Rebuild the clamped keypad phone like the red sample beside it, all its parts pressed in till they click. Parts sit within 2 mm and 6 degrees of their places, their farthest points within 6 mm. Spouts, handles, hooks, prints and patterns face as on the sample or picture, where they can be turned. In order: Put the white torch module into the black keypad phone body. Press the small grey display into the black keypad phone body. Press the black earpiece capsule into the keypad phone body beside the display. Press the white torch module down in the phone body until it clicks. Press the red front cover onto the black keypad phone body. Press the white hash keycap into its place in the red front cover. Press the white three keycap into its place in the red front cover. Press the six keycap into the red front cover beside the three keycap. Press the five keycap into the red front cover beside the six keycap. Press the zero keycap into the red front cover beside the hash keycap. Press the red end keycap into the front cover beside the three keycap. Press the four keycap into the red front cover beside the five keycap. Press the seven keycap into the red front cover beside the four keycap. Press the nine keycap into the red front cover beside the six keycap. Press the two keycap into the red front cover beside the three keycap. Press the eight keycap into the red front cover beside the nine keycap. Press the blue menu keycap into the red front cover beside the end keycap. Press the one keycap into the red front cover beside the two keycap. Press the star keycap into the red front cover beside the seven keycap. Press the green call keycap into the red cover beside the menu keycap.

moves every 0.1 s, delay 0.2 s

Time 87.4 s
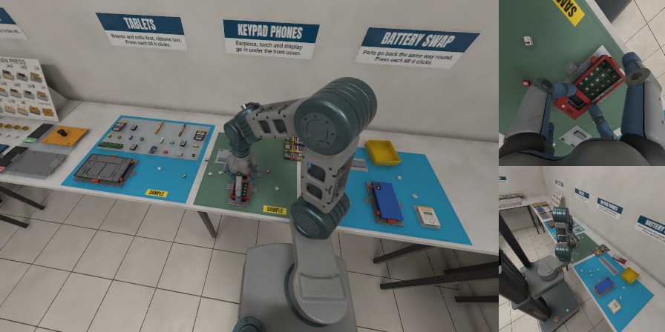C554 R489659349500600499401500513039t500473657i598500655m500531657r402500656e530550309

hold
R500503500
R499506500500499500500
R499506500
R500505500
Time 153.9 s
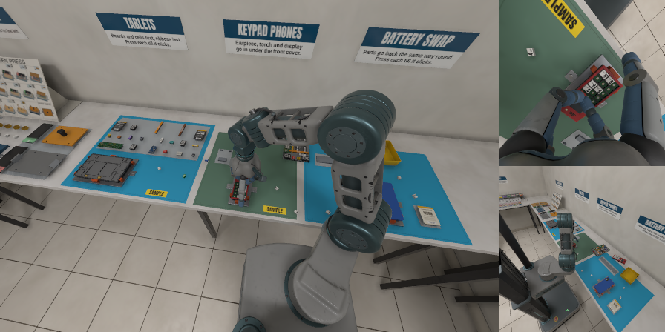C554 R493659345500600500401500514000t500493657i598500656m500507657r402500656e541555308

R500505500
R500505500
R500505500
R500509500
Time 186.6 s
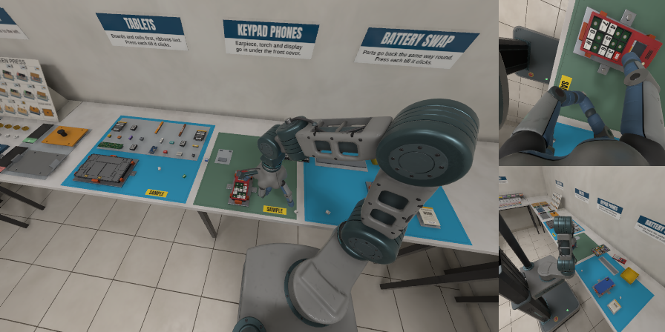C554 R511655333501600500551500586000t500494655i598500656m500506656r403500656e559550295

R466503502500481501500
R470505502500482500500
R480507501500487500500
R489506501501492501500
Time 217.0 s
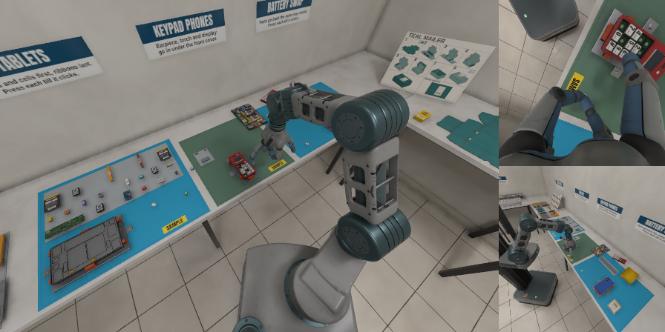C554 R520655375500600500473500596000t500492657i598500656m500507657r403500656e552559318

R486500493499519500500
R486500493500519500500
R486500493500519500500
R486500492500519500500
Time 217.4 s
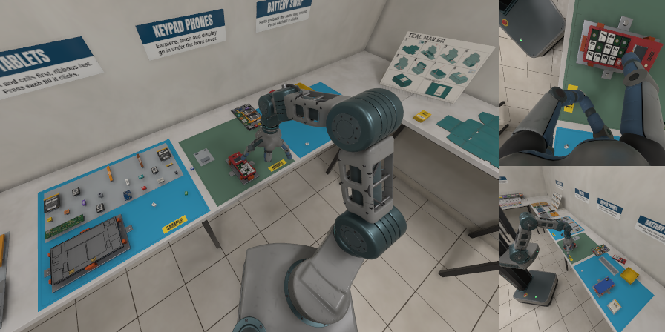C554 R514655372500600500500500600000t500492657i598500656m500507657r403500656e549559318

R486500492500518500500
R486499493500518500500
R485499493500519500500
R485500493500519500500
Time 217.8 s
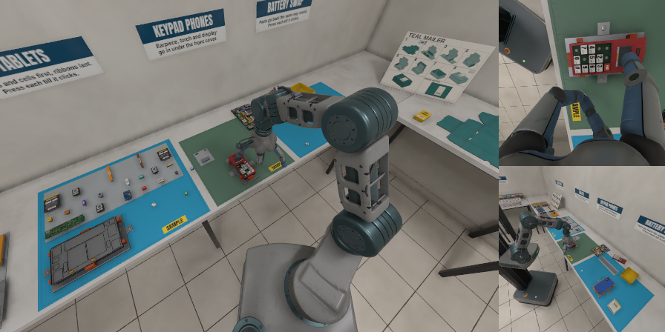C554 R508655369500600500528500596000t500492657i598500656m500507657r403500656e546558317

R485500493500519501500
R486500493500519501500
R486501493500519500500e494503499
R486503493500518500500e494503499
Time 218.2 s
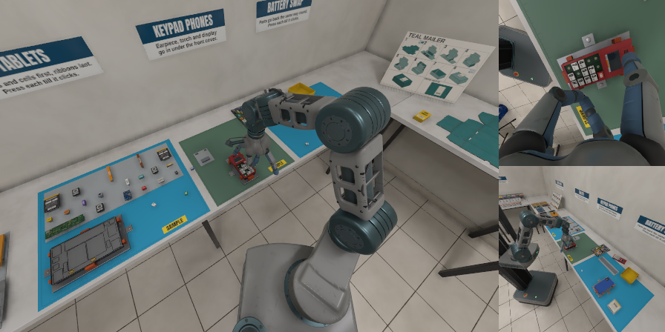C554 R501655366500600500554500584000t500492657i598500656m500507657r403500656e543558316

R488505494500518500500e494504500
R491506495500516500500e494503501
R495507497500512500500
R497505499500506500500
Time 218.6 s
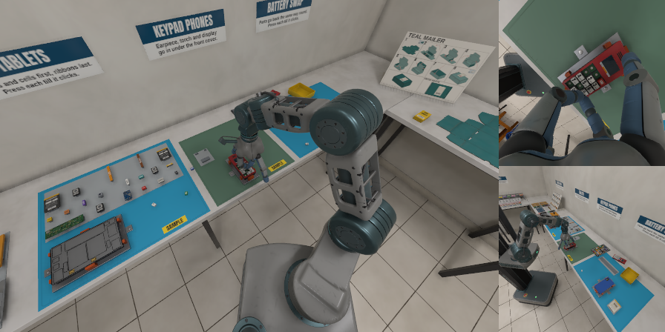C554 R495656363500600500575500566000t500492657i598500656m500507657r403500656e540559316

R499503500500502500500
hold
hold
hold
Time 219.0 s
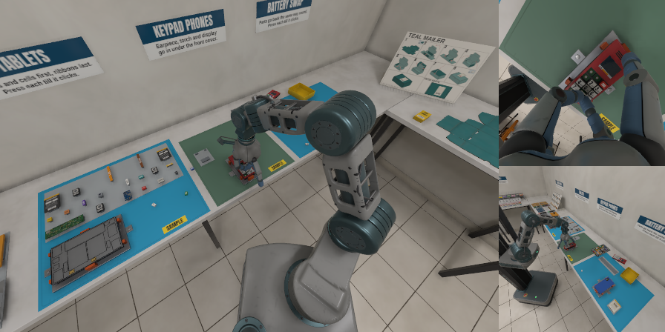C554 R494658362500600500582500557000t500492657i598500656m500507657r403500656e539560316

R499502500
R499505500
R500506500
R500505500
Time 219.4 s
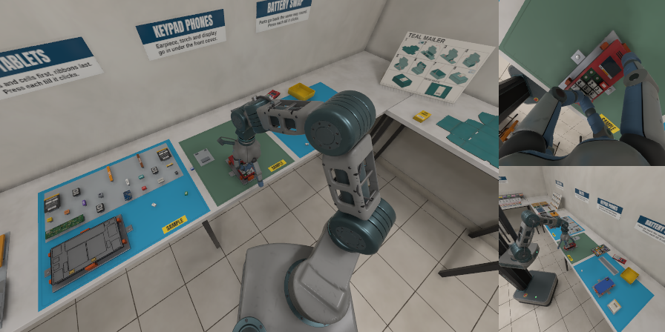C554 R494659362500600500582500557000t500492657i598500656m500507657r403500656e538560317

R500505500
R500506500
R500509500
R500512500
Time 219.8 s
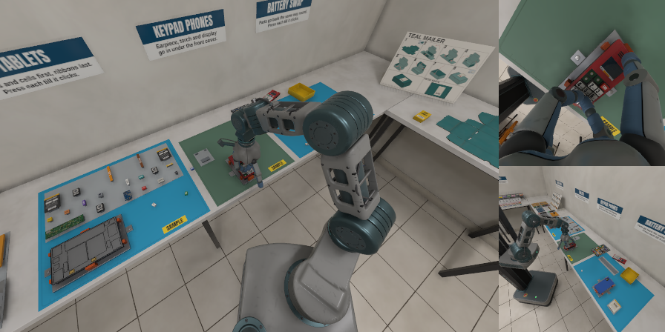C553 R494661363500600500582500557000t500492657i598500656m500507657r403500656e538561318

hold
hold
R500505499
R500500499t500519488
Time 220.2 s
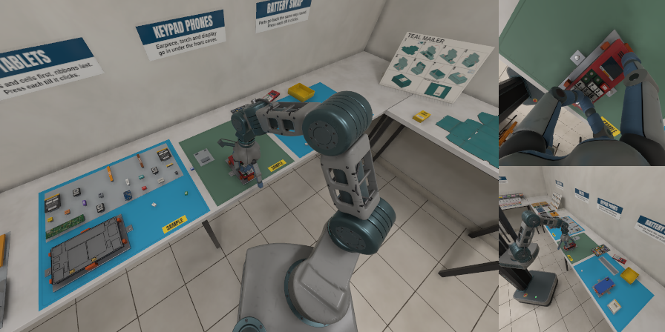C553 R493661363500600501582500557000t500492657i598500656m500506657r403500656e537561318

R500499499t500514491i507500496m500479485r493500496
Rt500503497i518500489m500494495r485500491
Rt500496500i518500489m500505499r481500488
Rt500495501i514500490m500506500r481500487
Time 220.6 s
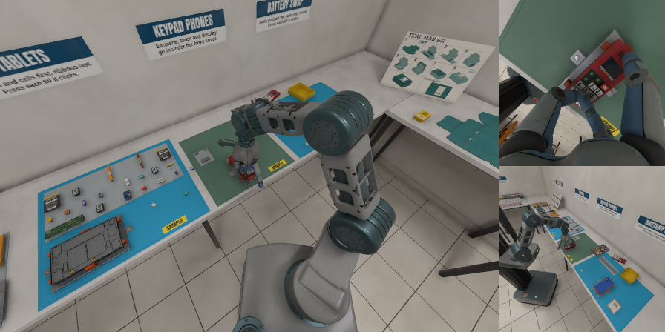C554 R494661362500600500582500557000t500492657i601500654m500507657r400500654e538561317

R500499500i513500490r486500489
Rr492500493
R500499500t500497501r496500496
R500498500
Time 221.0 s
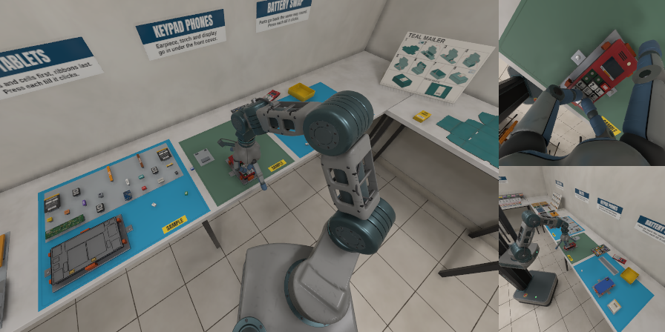C554 R494661362500600500582500557004t500489657i620500641m500512657r379500640e538560317

R500495500r499500500
R498492501t500497500m500504500
R489490501
R478490502
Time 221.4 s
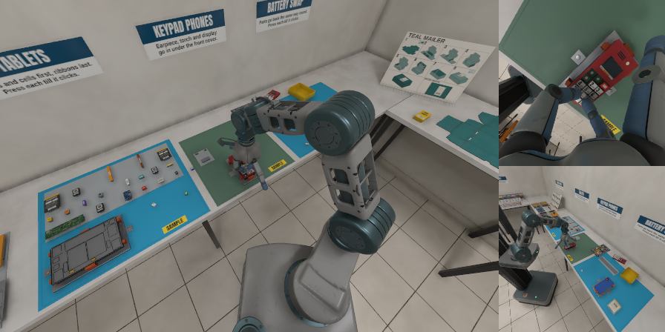C554 R494659362500600500582500557008t500486658i624500638m500513657r376500638e538560317

R464493503500499500500
R454495504
R448497505500499500500
R448499505500499500500
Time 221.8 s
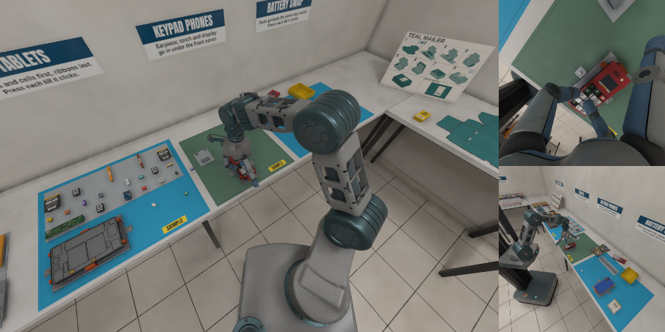C554 R482655363500600500582500558014t500483658i624500638m500516657r376500638e533561318

R449501504500498500500
R449501504
R448502504501499501500
R449505504501499501500e461522508
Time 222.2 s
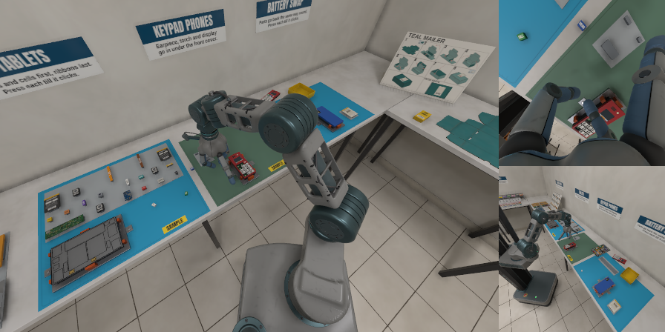C554 R460655365501600499581500559014t500483658i624500638m500516657r376500638e517566324

R455511504
R462517503501499500500
R473518502
R484516501500499501500
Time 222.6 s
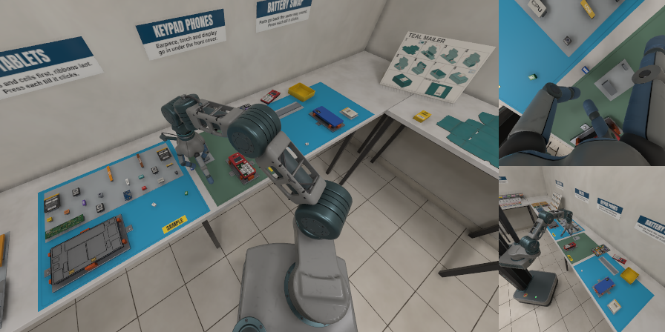C554 R439658366501600500580500560014t500483658i624500638m500516657r376500638e499575327

R494509501
hold
hold
R500500500
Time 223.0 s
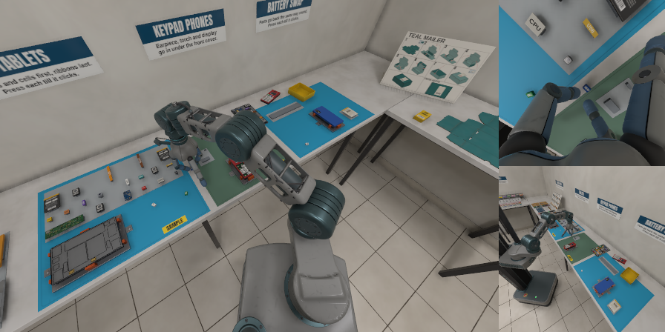C554 R433664367500600499579500561014t500483658i624500638m500516657r376500638e492581329

R500501501
R497506505501502500500
R495511509501504500500
R497511507
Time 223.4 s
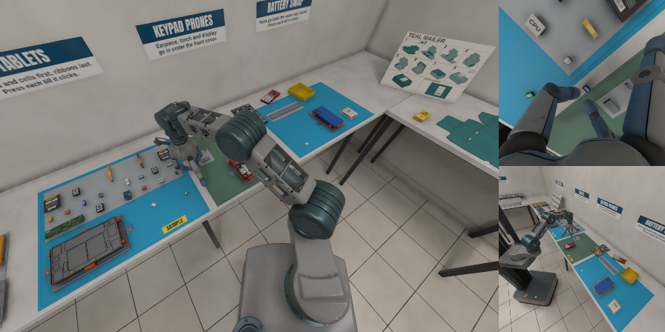C554 R433664367500600500579500561014t500483658i624500638m500516657r376500638e492581329

R499507503
hold
R500501499
Rt500505500m500496501
